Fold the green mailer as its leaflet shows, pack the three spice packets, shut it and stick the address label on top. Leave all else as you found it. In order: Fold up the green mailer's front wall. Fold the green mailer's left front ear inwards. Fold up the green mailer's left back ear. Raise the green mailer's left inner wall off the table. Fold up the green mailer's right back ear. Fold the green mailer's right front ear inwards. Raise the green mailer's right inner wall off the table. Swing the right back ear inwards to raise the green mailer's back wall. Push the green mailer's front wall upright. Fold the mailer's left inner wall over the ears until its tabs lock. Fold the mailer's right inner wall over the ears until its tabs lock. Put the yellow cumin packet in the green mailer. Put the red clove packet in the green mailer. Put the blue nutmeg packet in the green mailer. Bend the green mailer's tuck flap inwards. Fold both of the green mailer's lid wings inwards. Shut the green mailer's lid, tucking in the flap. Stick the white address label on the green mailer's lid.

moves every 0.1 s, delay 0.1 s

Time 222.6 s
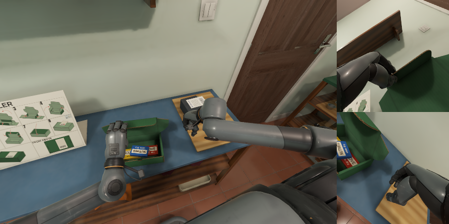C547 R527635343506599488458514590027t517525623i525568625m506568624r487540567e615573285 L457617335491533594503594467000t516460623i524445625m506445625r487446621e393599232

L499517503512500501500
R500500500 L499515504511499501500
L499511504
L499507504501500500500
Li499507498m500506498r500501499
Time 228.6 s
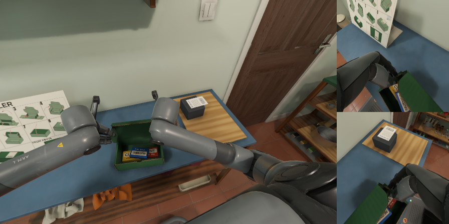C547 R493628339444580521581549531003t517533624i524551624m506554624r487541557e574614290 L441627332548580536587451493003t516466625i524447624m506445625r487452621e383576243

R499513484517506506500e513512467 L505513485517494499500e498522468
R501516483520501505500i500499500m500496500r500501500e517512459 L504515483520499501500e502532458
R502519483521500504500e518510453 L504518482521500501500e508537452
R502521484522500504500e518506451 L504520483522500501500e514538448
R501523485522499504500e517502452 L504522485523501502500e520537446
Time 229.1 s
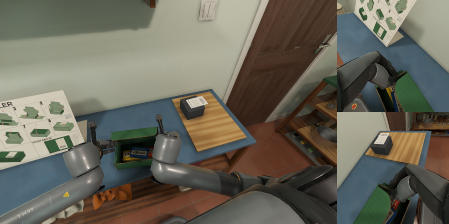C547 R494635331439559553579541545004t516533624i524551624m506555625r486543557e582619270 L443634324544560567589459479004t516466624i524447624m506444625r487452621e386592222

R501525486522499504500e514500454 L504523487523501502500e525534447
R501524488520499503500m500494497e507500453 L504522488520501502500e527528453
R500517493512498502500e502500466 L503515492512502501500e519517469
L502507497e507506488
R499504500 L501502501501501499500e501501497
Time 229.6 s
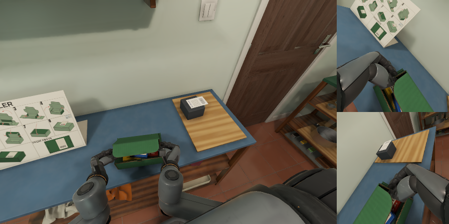C547 R494641328437544565578532554004t517533624i524552625m506556625r486543557e585619252 L444640320542544579590468470004t516465624i524447624m506443625r487452621e396604203

hold
hold
L500500499t503488497i500502500m500505499
L500500498t501496499i500501500m500502499e504502494
L501500498t500501500i500499500m500499500r500499500e507504491
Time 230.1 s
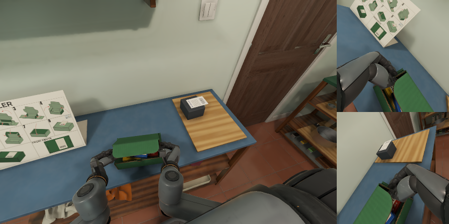C547 R494641327437543565578532554004t517534624i524552625m506556625r486543557e585619251 L444640319542543579590468470005t516465624i524446625m506443626r487452621e397604201

L501500498t500501500r500498500e507504492
L501500499t500502500i500498500m500498500r500497500e506504494
L500500499500500500500t500502500i500498500m500498500r500497500e507505494
Rt504514496m500492496 L500500498t500505500i501494500m500494500r499493500e507505493
L500500497t501509499i501486500m500490499r499487500e507504492
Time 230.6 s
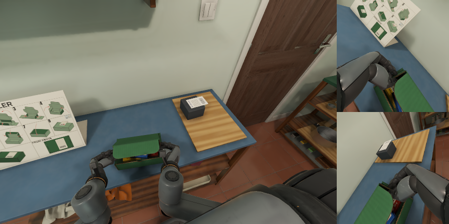C547 R494641327437543565578532554004t517534624i524552625m506556625r486543557e585619251 L444640318543543579589467470012t516469625i524443624m506439626r487448621e401607197

L499499494t501512499i502483500m500487499r498478500e506502490
L498500491t501512499i501485500m500487499r498483500e506500486
L495499488i501491500e508499481
R500502500 L490498486r499493500e508496476
L478499488499503504500e502490476
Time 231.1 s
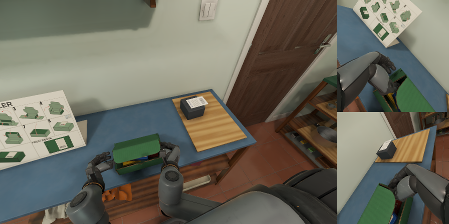C547 R494642327437543564578532554002t518535624i524552625m506556625r486543557e585619251 L441640313543543579589467470043t517483623i526424624m506424624r485426621e404607188

L467499492498507508500e495484478
L463496496498510511500e491482482
L466493498497511512500e482476492
L481487502489510511500
L496481506480509510500
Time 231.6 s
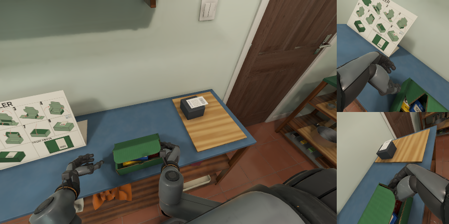C547 R494642327437543564578532554002t518536624i524552625m506556625r486543557e585619252 L426637311546558567588481456044t517484623i526423624m506423624r485423621e395595184

L504480508475508511500
L506481507475509512500
L510482507476512512500
L514482508478515511500
Rt502513496i500497499m500492496 L519483510482519511500
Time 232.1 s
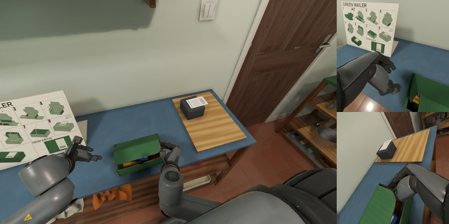C547 R494642327437543564578532554002t518536624i524552625m506556625r486543557e585619251 L430628313540588526582479447044t517484623i526423624m506423624r485423621e382584210

L523484511486522511500
L526486511489524511500
L528487512491525510500e504494544
L532490512493525510500e506494543
L536493512495526509500
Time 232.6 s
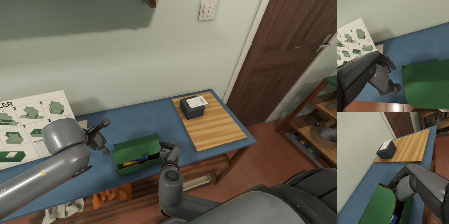C547 R494642327437543564578532554002t517536624i524552625m506556625r486543557e585619251 L446621318521597491553481417044t517484623i526423624m506423624r485423621e383581235

L543498513497527508500
L548504513499526508500
L547512512500524507500
L540517509500520505500
L523512505500512502500
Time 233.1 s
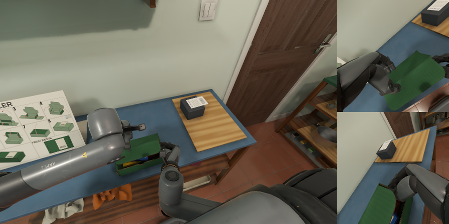C547 R494642327437543564578533554002t517536624i524552625m506556625r486543557e585619251 L466625323503599483518483403044t517484623i526423624m506423624r485423621e394583255

hold
L500500501
hold
hold
R500501499500498500500t501510497i500498499m500494497e501499496 L502503495502496501500
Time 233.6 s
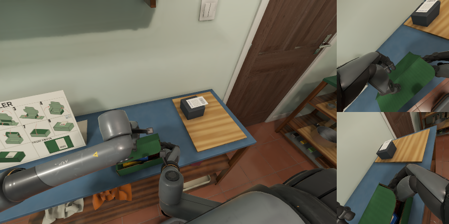C547 R494642327437543564578533554002t517536624i524552625m506556625r486543557e585619251 L469626323503599483514483402044t517484623i526423624m506423624r485423621e395584256

R500500498500497500500t500503499i500499500m500498499e502499492 L504506490504492501500
R500500498499496500500t500499500i500501500m500501500e503499491 L505507487504491501500
R500500498499496501500t501498500i500501500m500501500e503498491 L504507488504491501500e503507498
R500499498500496501500t501498500i500502500m500502500e502498491 L503506492
R500498499500497500500t501498500i500503500m500502500e502498491 L501505497501498500500
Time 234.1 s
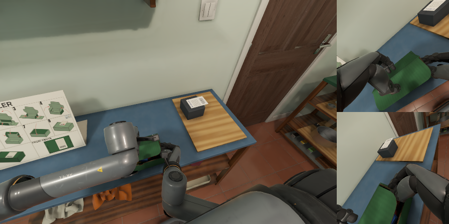C547 R494642326433543560574533559006t516534624i524554625m506557625r486543557e586618247 L470628319503599490528490404044t516484623i526423624m506423624r485423621e396587255

R501499499499497500500t501494500i501508500m500506500r500499502e501498491 L500504499500499500500t502499501
R502499498499497500500t502488499i501515500m500510499r500499505e502497490 L499503500
R504499494499497499500t502481499i501516500m500514499r500499505e504496488
R505499492500497499500t502476498i502518500m500517500r500499506e506494486
R509498491500497500500t502475498i501514500m500514500r500499505e508491480 Lt502497500
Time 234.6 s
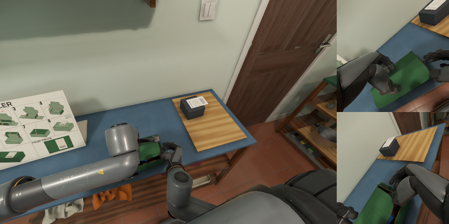C547 R495642324429543556570533563038t517518623i526572625m506573625r487541562e589616241 L470628318503599490528489405046t516485624i526423624m506423624r485423621e396587255

R515498492500497499500t502480498r500499504e510488476
R525499498501495496500t501487499e515483476 Lt503496499
R533499506502492492500t501494500e519480478
R536496511502490489500t499507502r500500501e519479482
R533493514502489488500t499513502e523480497 Lt501497500
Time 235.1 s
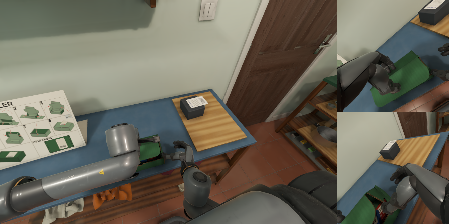C547 R509640324428550548565524572066t518499622i527581625m506581624r487540566e597607229 L471629318503599490528489405044t518483623i526423624m506423624r485423621e396588255

R521489518498485483500t499513501e530483530
R509486522494481478500e532484560
R503485524491479475500e527482574 Lt500499500
R502487523490479474500e518478574
R500487522492478475500e511474571
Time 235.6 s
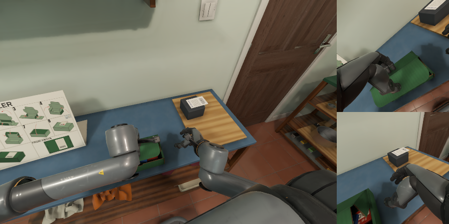C547 R516635334442579517542511590053t517512623i527581625m506581624r487540567e611596258 L471629318503599490528489405043t518483624i526423624m506423624r485423621e396588255

R498489522493476477500 Lt500499500
R496491523495473479500 Lt499499500
R493494524497471482500
R490497524500469486500
R488500523501468490500
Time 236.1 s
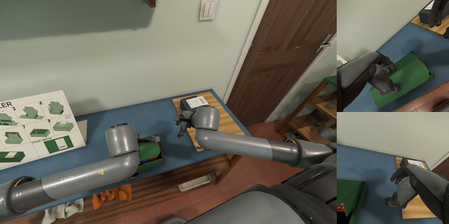C547 R514632345473596490496509600053t517512623i527581625m506581624r487540567e611582286 L471629318503599490528490405043t517483624i526423624m506423624r485423621e396587255

R486503522503466494500 Lt499500500
R484505521504466498500
R483506520504466500500
R481508519504466501500
R477509517504466501500
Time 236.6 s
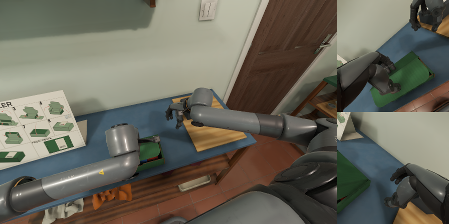C547 R506634357487598484438504578053t517512623i527581625m506581624r487540567e605577299 L471629318503599490528490405043t517483624i526423624m506423624r485423621e396588255

R473509514504466501500
R466509509504467501500
R458510503503467501500
R451510494502471500500
R447510488502475500500 Lt499501500
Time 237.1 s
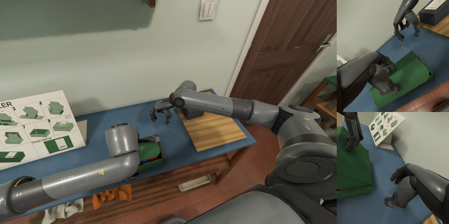C547 R486639360495599484404500529053t517512623i527581625m506581624r487540567e586581314 L471629318503599490528490405043t517483624i526423624m506423624r485423621e396587255

R448513485502477500500
R451517484502479500500
R456525482501481500500
R463530482501484500500
R479521488501491500500
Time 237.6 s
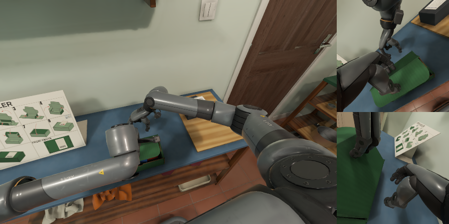C547 R462651351501599486400500491053t517512623i527581625m506581624r487540567e561588319 L471629318503599490528490405044t516484624i526423624m506423624r485423621e396587255

R493507496501497500500
Lt500499500
hold
hold
Lt501500500
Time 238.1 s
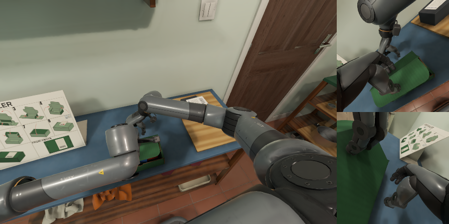C547 R460653350502599487401500488053t517512623i527581625m506581624r487540567e559589319 L470629318503599490528490405044t516484624i526423624m506423624r485423621e396587255

R501500496 L500500499501500500500
R503500488500501500500 L500501496502501501500
R504500485 L500503495506501502500
R504499487 L500505496511501503500
R502499493 L500508497514500504500
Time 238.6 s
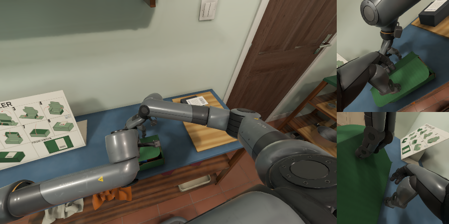C547 R461652345501599487401500489053t517512623i527581625m506581624r487540567e563590318 L470629317500600499527499404044t517483623i526423624m506423624r485423621e395588253

L500511499517500505500
L500512502516500505500
Rt501501501 L498511505513500504500
L497511508507500502500e500500499
L496511511501500500500t500498500
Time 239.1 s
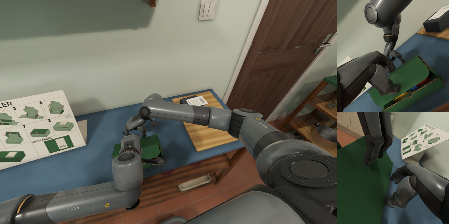C547 R462652345502599487401500489053t516512624i527581625m506581624r487540567e563590318 L470634319494597522527523406046t517486623i526423624m506423624r485423621e395591250

L496508511t500497500
L498505507t500495500
L499506501503500501500
Rt502501500 L501512496507500502500t501494500
L501518493512500504500t501494500
